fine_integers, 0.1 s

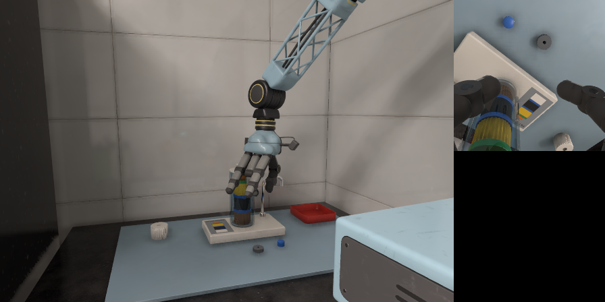R 731 12 183, -5 7 -100, -55 83 9, 60, tips 0 -43 167, 30 125 157, 0 40 169, -30 125 157. Camera -33 414 415, 93 -35 -13, -36 -93 -1
73096,1229,18320,8905,-29860,-1282,5990,0,-4282,16701,3034,12507,15657,0,4038,16929,-3034,12470,15703

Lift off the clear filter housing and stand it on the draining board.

76667,517,23004,8548,-30083,-933,5982,0,-4283,16680,3034,12557,15597,0,4026,16938,-3034,12541,15678
